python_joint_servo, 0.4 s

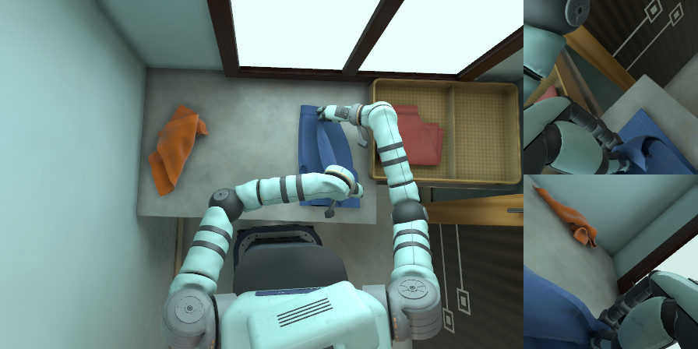R joints 39 25 -13 68 103 -76 -45, 574 -137 805, 13 34 -93, 33 87 36, 0, tips 13 29 104, 18 40 105, 3 40 106. L joints 63 0 -62 86 82 -94 22, 328 -179 846, 0 21 -98, 5 98 21, 0, tips 13 -32 105, 18 -44 106, 3 -44 105. Torso joints 242. Base. Camera 268 73 1989, 11 -1 -99, -6 -100 0
right.servo_j([0.683, 0.430, -0.219, 1.185, 1.796, -1.335, -0.790])
right.gripper.move(0.000)
right.move_thumb(0.013, 0.029, 0.104)
right.move_index(0.018, 0.040, 0.105)
right.move_middle(0.003, 0.040, 0.106)
left.servo_j([1.107, -0.007, -1.077, 1.509, 1.430, -1.642, 0.391])
left.gripper.move(0.000)
left.move_thumb(0.013, -0.032, 0.105)
left.move_index(0.018, -0.044, 0.106)
left.move_middle(0.003, -0.044, 0.105)
torso.move(0.242)
base.move(0.000, 0.000, 0.000)

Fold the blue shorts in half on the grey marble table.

right.servo_j([0.672, 0.408, -0.179, 1.087, 1.859, -1.349, -0.932])
right.move_thumb(0.018, 0.063, 0.086)
right.move_index(0.014, 0.017, 0.091)
right.move_middle(0.005, 0.027, 0.098)
left.servo_j([1.169, -0.053, -1.222, 1.337, 1.416, -1.431, 0.264])
left.move_thumb(0.017, -0.069, 0.084)
left.move_index(0.015, -0.019, 0.092)
left.move_middle(0.004, -0.033, 0.099)
